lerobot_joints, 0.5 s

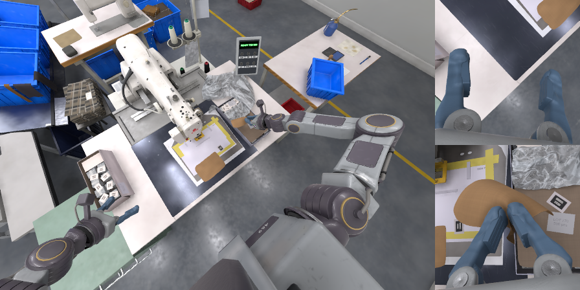R joints 104 88 41 108 8 14 89, 412 -400 1004, 73 9 -68, 13 -99 0, 1. L joints 141 65 41 126 42 -13 96, 379 207 1152, 33 -47 -82, -83 -56 -2, 72. Torso joints 629. Base. Camera 204 -35 1647, 28 -22 -93, -62 -78 0
{"right_j1.pos": 104.1, "right_j2.pos": 88.0, "right_j3.pos": 40.8, "right_j4.pos": 108.3, "right_j5.pos": 8.2, "right_j6.pos": 13.9, "right_j7.pos": 89.4, "right_grip.pos": 2, "left_j1.pos": 141.0, "left_j2.pos": 65.2, "left_j3.pos": 41.0, "left_j4.pos": 125.7, "left_j5.pos": 42.1, "left_j6.pos": -13.0, "left_j7.pos": 95.9, "left_grip.pos": 100, "t1.pos": 629.4, "forward.pos": 0.0, "left.pos": 0.0, "turn_left.pos": 0.0}

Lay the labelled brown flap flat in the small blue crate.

{"right_j1.pos": 104.2, "right_j2.pos": 88.0, "right_j3.pos": 40.8, "right_j4.pos": 108.3, "right_j5.pos": 8.3, "right_j6.pos": 13.8, "right_j7.pos": 89.3, "right_grip.pos": 0, "left_j1.pos": 140.9, "left_j2.pos": 65.1, "left_j3.pos": 41.1, "left_j4.pos": 125.8, "left_j5.pos": 42.1, "left_j6.pos": -12.9, "left_j7.pos": 96.0, "left_grip.pos": 100, "t1.pos": 629.4, "forward.pos": -7.9, "left.pos": -112.5, "turn_left.pos": 0.0}
